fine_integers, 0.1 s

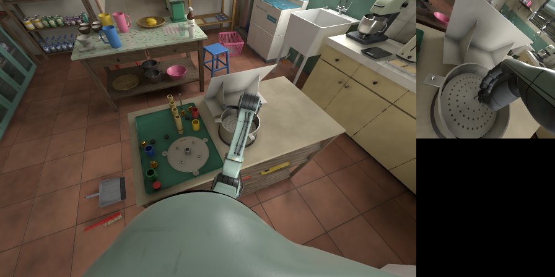R 664 -287 907, 2 -1 -100, 89 -45 2, 14, tips 20 40 148, 31 73 150, 8 74 149, -14 52 67. Base. Head -9 54. Camera 102 -12 1544, 58 -10 -81, -16 -99 0
66399,-28657,90721,26561,16414,184,1449,2034,4001,14802,3112,7310,15007,752,7412,14922,-1355,5157,6708,0,0,0,-1636,9420

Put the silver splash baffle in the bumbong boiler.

66335,-28559,89321,26528,16388,215,0,2337,6809,13722,2815,5721,14415,740,6120,14342,-1352,5121,6714,1,0,2,-1625,9420
